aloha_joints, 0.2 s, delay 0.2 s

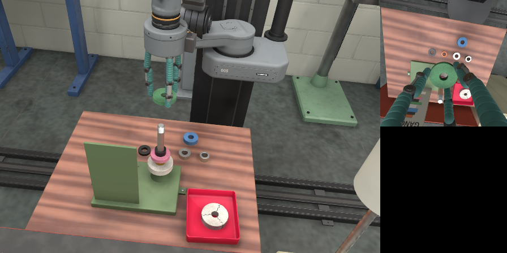R joints 70 -61 12 97 -24 85 -85, 432 -199 968, 0 1 -100, -78 63 1, 61. Torso joints 654. Base. Camera 1136 -118 1499, -74 0 -67, -7 99 8
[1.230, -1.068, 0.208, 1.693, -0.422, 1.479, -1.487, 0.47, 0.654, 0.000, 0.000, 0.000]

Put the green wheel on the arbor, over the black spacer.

[1.071, -0.922, 0.437, 1.302, -0.509, 1.686, -1.556, 0.42, 0.655, 0.000, 0.000, 0.000]
